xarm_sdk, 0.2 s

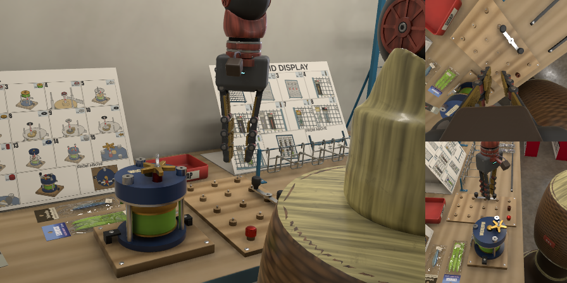R 327 -273 144, 1 1 -100, -98 -18 -1, 25. Camera 84 472 385, 36 -89 -28, -93 -38 2
arm.set_servo_cartesian([327.4, -273.0, 144.4, -179.6, 0.5, -79.8])
arm.set_gripper_position(160)

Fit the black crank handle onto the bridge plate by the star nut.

arm.set_servo_cartesian([305.5, -321.7, 113.6, -179.8, -0.4, -62.3])
